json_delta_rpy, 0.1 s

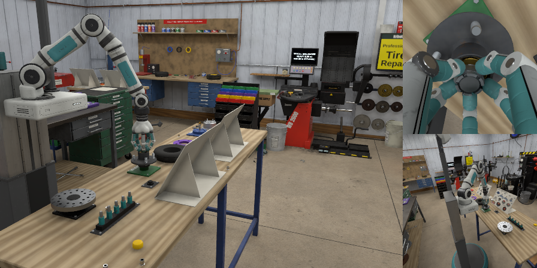R 462 264 127, 0 0 -100, 0 -100 0, 28, tips 0 -22 146, 23 -7 146, 13 18 147, -12 17 146, -20 -6 147. Base. Camera 1400 -1143 670, -38 88 -27, 92 40 1

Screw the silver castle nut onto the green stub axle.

{"arm": {"position": {"x": 0.3, "y": -0.5, "z": -0.1}, "rotation": {"roll": 0.0, "pitch": 0.0, "yaw": -11.4}, "grip": 0.08}}
